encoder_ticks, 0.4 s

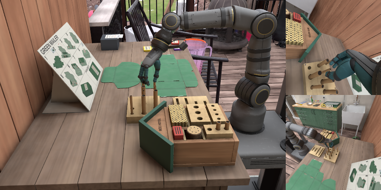R joints -22 -5 -24 99 24 59 -46, 459 52 986, -1 0 -100, 81 59 -1, 22, tips 13 22 105, 18 56 105, 4 57 105. Torso joints 378. Base. Camera 483 894 1400, 1 -87 -49, -100 1 -3
1798,1986,1774,3175,2317,2714,1521,22,13,22,105,18,56,105,4,57,105,378,0,0,2048

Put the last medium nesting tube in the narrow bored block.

1863,2063,1703,3141,2393,2713,1428,22,13,22,105,18,56,105,4,57,105,378,0,0,2048
